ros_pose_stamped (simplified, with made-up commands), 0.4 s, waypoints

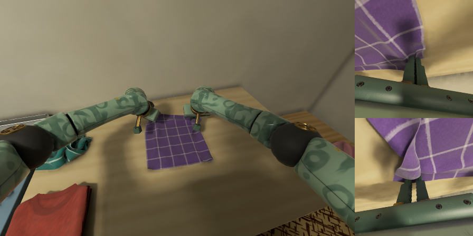R 738 -77 797, 51 6 -86, -11 99 0, 10. L 721 120 802, 52 -10 -85, 38 92 12, 2. Base. Head 0 42. Camera 192 0 1281, 74 0 -67, 0 -100 0
right_pose: {position: {x: 0.7375, y: -0.0768, z: 0.7966}, orientation: {x: -0.053, y: 0.962, z: 0.015, w: 0.266}}
right_gripper: {position: 0.0105}
left_pose: {position: {x: 0.7205, y: 0.1205, z: 0.8015}, orientation: {x: 0.206, y: 0.940, z: 0.004, w: 0.273}}
left_gripper: {position: 0.0018}
base: {forward: 0.0000, left: 0.0000, turn_left: 0.000}
head: {pan: 0.001, tilt: 0.732}

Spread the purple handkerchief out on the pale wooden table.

right_pose: {position: {x: 0.7386, y: -0.0836, z: 0.7939}, orientation: {x: -0.053, y: 0.963, z: 0.014, w: 0.265}}
right_gripper: {position: 0.0205}
left_pose: {position: {x: 0.7208, y: 0.1203, z: 0.8013}, orientation: {x: 0.206, y: 0.940, z: 0.004, w: 0.273}}
left_gripper: {position: 0.0000}
base: {forward: 0.0003, left: -0.0002, turn_left: 0.000}
